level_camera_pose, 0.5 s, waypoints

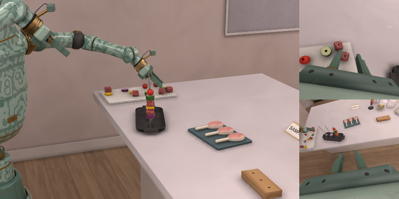R -293 343 1559, 66 70 27, 38 -1 -92, 34. L 45 662 2242, 71 71 -5, -6 -1 -100, 43. Base. Camera 734, 0 32 95, 100 1 0
R427586640566570527538499408034 L511666811571571495494499400043 B500500500

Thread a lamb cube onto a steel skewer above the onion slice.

L513667814571571495494499400043
